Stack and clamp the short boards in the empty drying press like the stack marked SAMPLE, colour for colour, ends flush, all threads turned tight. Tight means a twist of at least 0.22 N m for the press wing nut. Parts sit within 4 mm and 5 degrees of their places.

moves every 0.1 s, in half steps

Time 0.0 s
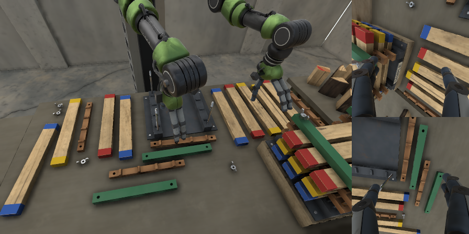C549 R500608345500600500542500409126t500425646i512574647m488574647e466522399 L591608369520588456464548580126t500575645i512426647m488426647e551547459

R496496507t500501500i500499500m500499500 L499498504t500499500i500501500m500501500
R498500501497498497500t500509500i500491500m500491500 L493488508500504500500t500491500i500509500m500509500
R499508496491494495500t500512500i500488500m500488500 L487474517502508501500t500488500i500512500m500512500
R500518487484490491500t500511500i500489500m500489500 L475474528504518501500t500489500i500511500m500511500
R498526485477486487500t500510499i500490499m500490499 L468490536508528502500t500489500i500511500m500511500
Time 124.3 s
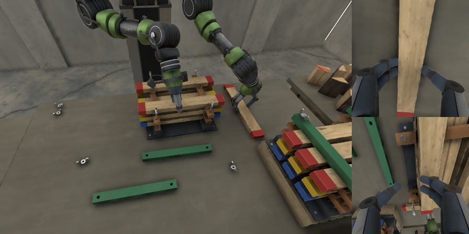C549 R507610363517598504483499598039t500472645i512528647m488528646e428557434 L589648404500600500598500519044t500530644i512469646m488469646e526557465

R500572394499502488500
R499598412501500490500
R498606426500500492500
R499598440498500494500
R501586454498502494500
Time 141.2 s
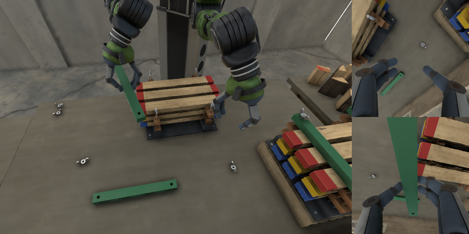C549 R463593372503600493589500545025t500478645i512521646m488520646e443557461 L545591333500600500571500430052t500535645i512465647m488466646e531554430

R574528592479532492500
R570530587482532492500
R560532576483528493500
R549532561488522495500
R536528546489516497500
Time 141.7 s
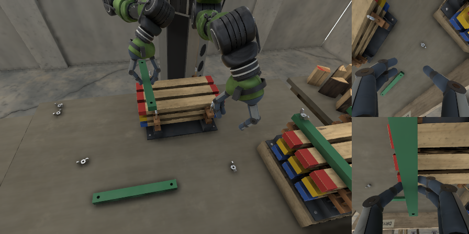C549 R477600388505597478597500525025t500479645i512521646m488520647e438557472 L545591333500600500571500430052t500535645i512465647m488466646e531554430

R525524531493510498500t500512496
R515514519496506498500
R507508510
hold
hold
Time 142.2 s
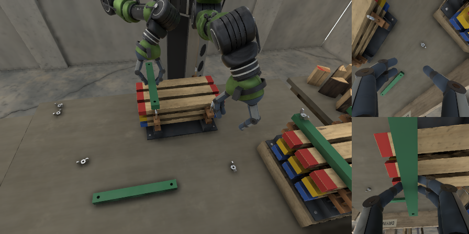C549 R480603392505597475598500520025t500478645i512521646m488520647e437557473 L545591333500600500571500430052t500535645i512465647m488466646e531554430

hold
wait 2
L508502488
L517508468
L530514441
R501498501 L540520421
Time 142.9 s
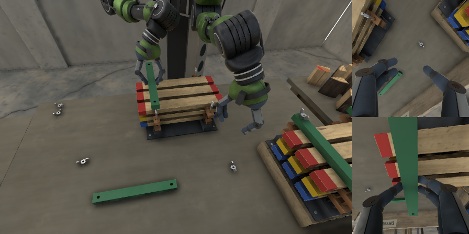C549 R480603392505597475598500521025t500478645i512521646m488520647e437557473 L547593329499600500571500430052t500535645i512465647m488466646e530555425

L549524402
L554526392
L559526386
L559528386
R501502504501500501500 L557526390499500499500
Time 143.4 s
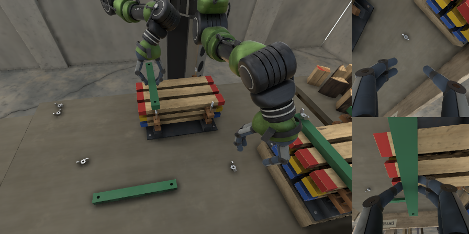C549 R480604392505597475598500521025t500478645i512521646m488520647e437557473 L558598307499600501571501430052t500535645i512465647m488466646e532557403

R501506504501500504500 L552524397
R503510503503500506500 L546520410
R503512503 L540516424
R501512504 L530512444
R501510504 L523508460
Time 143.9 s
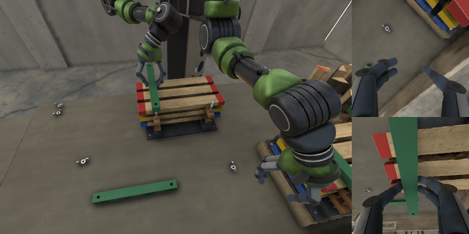C549 R481606392503597476598502520025t500478645i512521646m488520647e438557472 L567603288500600501571501430052t500535645i512465647m488466646e536554384

R501506504 L513504478
R503504506
hold
R500500503
R497500503
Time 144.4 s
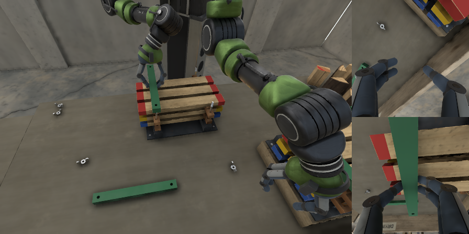C549 R481607392503597476598502521025t500478645i512521646m488520647e437557472 L569604285500600500571500430052t500535645i512465647m488466646e537553381

R496500501
R497502503
R500502503
R500502503
hold
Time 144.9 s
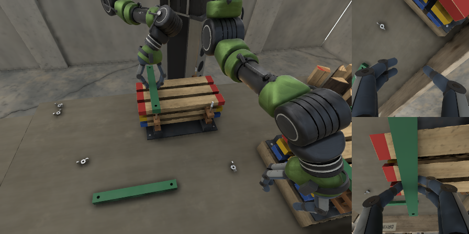C549 R481608392503597476598502521025t500478645i512521646m488520647e437557472 L569604285500600500571500430052t500535645i512465647m488466646e537553381

hold
R500498503
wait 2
R500508503
R500518503
R500528503
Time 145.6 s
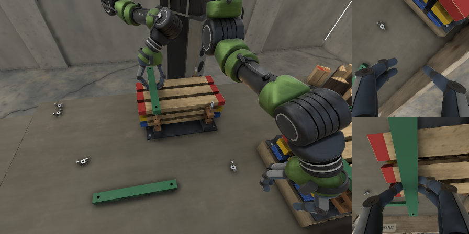C549 R481610392503597476598502520025t500478645i512521646m488520647e437557472 L569604285500600500571500430052t500535645i512465647m488466646e537553381

R500532503
R500528503
R500524503t500509497i500494498m500491497
Rt500503499i500498499m500497499
R500506503t500499500i500501500m500501500
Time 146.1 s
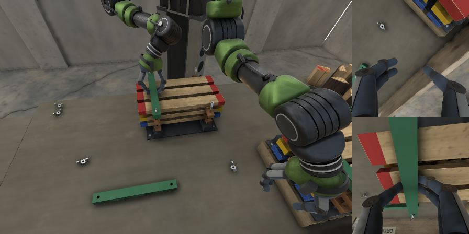C549 R481616392503597476598502521026t500478645i512521646m488521647e438557472 L569604285500600500571500430052t500535645i512465647m488466646e537553381

Rt500498500i500502500m500502500
Rt500497500i500503500m500503500
Rt500496500i500505500m500504500
Rt500496500m500505500
hold
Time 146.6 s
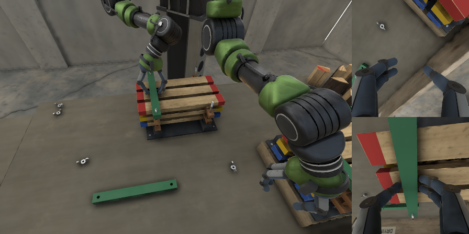C549 R481616392503597476598502521037t500472646i512526647m488526647e438557472 L569604285500600500571500430052t500535645i512465647m488466646e537553381

hold
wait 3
R497480503 L483504505500502500500t500499500i500501499
R492460500 L461510508500506500500t500493499i500506499m500505500
R466442492503500500500 L431520513500512500500t500497500i500504499m500503500
R437438484508500500500 L410526516500516500500t500494499i500505499m500505499
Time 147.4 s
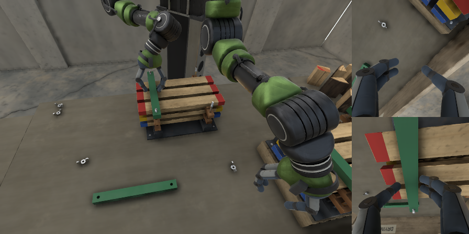C549 R480611391503597476598502521038t500472646i512527647m488527647e437557472 L564606285500600500569500428045t500531645i512469646m488468646e536554383

R406448476514500501500 L390532521500520500500t500485497i500512498m500512498
R384462470517500501500 L378536523500522500500t500497500i500502500m500502500
R370480466518500502500 L373540523500522500500t500504501i500498501m500498501
R366492464517500504500 L370540523499524501500t500508502
R367498466517500504500 L370542523499524501500
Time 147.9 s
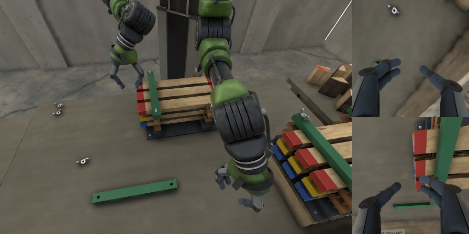C549 R457604385502599488598500521039t500472646i512527647m488527647e438557474 L540614289501600500558500418040t500529645i512472646m488471646e531556390

R374500468517500504500 L371540524499524501500
R388500471514500504500 L371540524500522500500
R405500475511500503500 L370542525501522501500
R427500482508500503500 L368540524500524503500
R448500487507500502500 L370540523500524503500
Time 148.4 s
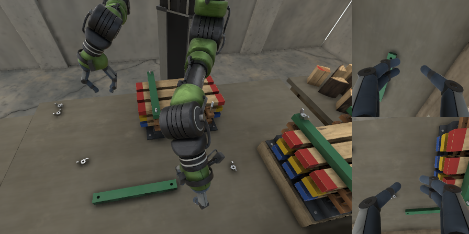C549 R435604379501600498598500521039t500472646i512527647m488527647e440557469 L513622293501600500543500410042t500530645i512471646m488470646e527556392

R469500493 L370540523499524501500
L371540524500522500500
L376540523500522500500
L383538522499520501500
L398538518500518503500
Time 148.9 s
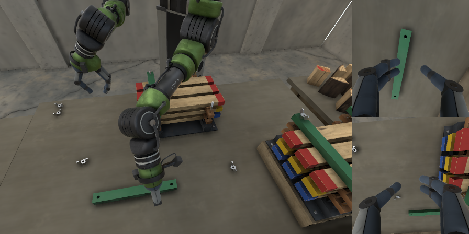C549 R431604378500600500598500521039t500472646i512527647m488527647e440557467 L486631298501600500528500404042t500530645i512471646m488470646e521555389

L417536515500516503500
L440532511501512501500
L460526509500508500500
L478516506
L490508504
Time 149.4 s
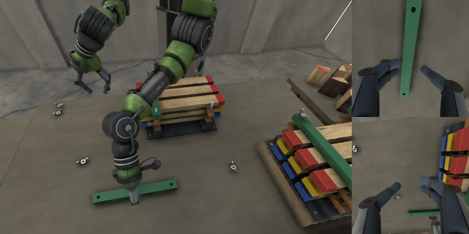C549 R431604378500600500598500521039t500472646i512527647m488527647e440557467 L474638300501600500520500402042t500530645i512471646m488470646e516553385

hold
L500500503
hold
hold
L498514507500502503500
L495530510500504503500
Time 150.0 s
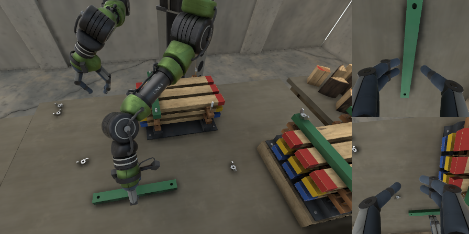C549 R431604378500600500598500521039t500472646i512527647m488527647e440557467 L473639300500600500520500402042t500530645i512471646m488470646e516553384

L497546511
L498552507t500496500i500504500m500504500
L498546504t500493500i500507500m500507500
L499534501t500494498i500505499m500505499
L500520503t500498500i500502500m500502500
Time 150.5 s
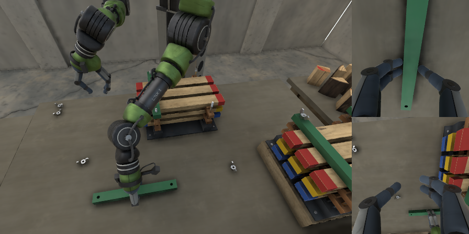C549 R431604378500600500598500521039t500472646i512527647m488527647e440557467 L472649301499600500519500402031t500524644i512476646m488476646e513552381

Lt500496500i500504500m500504500
Lt500498501
Lt500496500i500504500
Lt500496499i500503499
Lt500487495i500510497m500509497
Lt500478490i500516494m500516494
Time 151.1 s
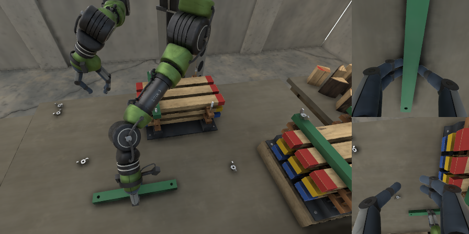C549 R431604378500600500598500521039t500472646i512527647m488527647e440557467 L472649301499600500519500402025t500521645i512479646m488479646e513552381

Li500517494m500516494
Li500517494m500517495
Lt500479492i500518494m500518494
L503488503
L505470503500498500500i500519493
L516444509500492500500
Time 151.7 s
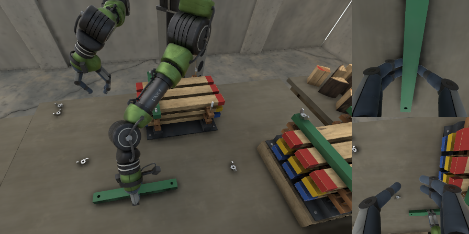C549 R431604378500600500598500521039t500472646i512527647m488527647e440557467 L473648301499600500519500402024t500520644i512479646m488479646e514552382

L530420519500482500500t500480492i500518494m500517494
L551406533500470500500
L566400543500460500500t500481492i500517494
L577400550500454500500
L582402553500452500500t500482493m500516494
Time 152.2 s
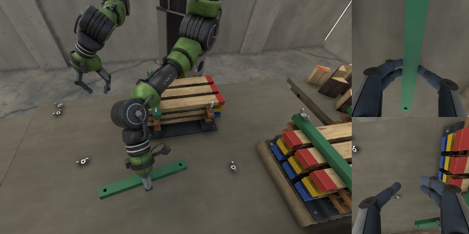C549 R431604378500600500598500521039t500472646i512527647m488527647e440557467 L483631307499600500539500408024t500520644i512479646m488479646e523556394

L585402553501452499500
L585402553501450499500
L584404551500452497500
L579408550500452497500
L573418545501456499500
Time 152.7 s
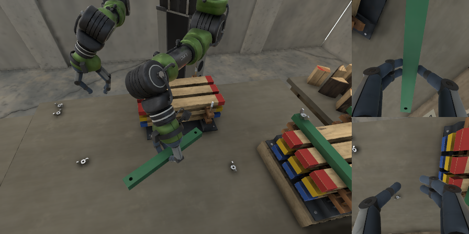C549 R431604378500600500598500521039t500472646i512527647m488527647e440557467 L500611318499600499567500426024t500520644i512479646m488479646e531557406

L563428540501462499500
L551442533501470499500
L540454526501476499500
L526468517500484500500
hold
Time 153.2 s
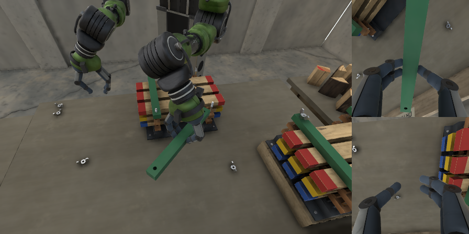C549 R431604378500600500598500521039t500472646i512527647m488527647e440557467 L510600324499600500582500442024t500520644i512479646m488479646e533557411

hold
L503496503
hold
hold
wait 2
B500497506
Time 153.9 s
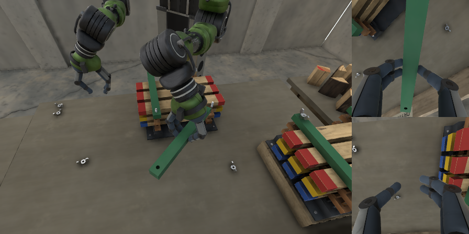C549 R431604378500600500598500521039t500472646i512527647m488527647e440557467 L511599324500600500582500443024t500520644i512479646m488479646e533557411

B499490516
B498483528
B498476539
L495494507499500498500 B498470550
L496496505 B498465559
